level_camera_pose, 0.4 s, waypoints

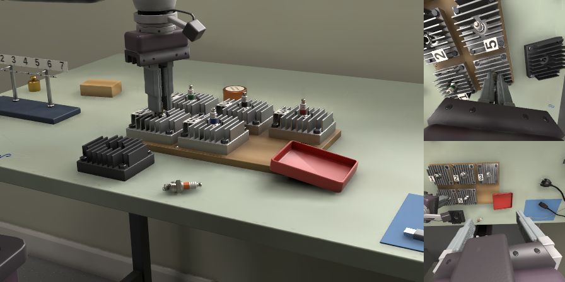R 117 103 917, 0 100 0, 94 0 -34, 94. L -95 311 1027, 0 100 -1, -81 -1 -59, 9. Camera 379, -1 35 94, 100 3 0
R529526479500600500594500466094 L476578507500600499419499441009

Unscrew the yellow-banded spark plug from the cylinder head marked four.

L476577507499600500497500400000
